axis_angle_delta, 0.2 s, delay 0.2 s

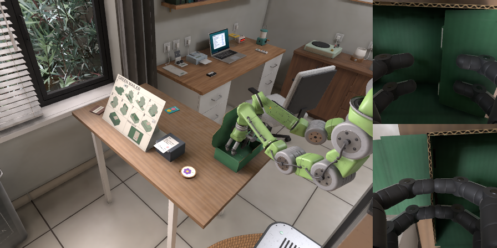R 507 -110 58, -5 0 -100, 6 100 0, 0, tips 19 -5 127, 18 5 128, -18 5 129, -18 -5 129. L 517 37 64, 0 0 -100, 3 100 0, 45, tips 18 30 131, 18 -31 131, -18 -31 131, -18 31 131. Base. Camera 107 974 953, 50 -62 -60, -74 -67 7

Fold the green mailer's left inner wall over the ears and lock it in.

right position: -0.2 -0.1 -1.2; rotation: -0.28 0.40 0.87 0.1; thumb: 0.0 1.5 -0.9; index: 0.0 -2.4 -1.7; middle: 0.0 -2.4 -1.8; ring: 0.0 2.4 -1.8
left position: 0.0 -0.4 -1.4; rotation: -0.97 0.22 -0.08 0.5; gripper: 4.6; thumb: 0.0 0.0 0.0; index: 0.0 0.0 0.0; middle: 0.0 0.0 0.0; ring: 0.0 0.0 0.0
base: 0.0 0.0 0.0
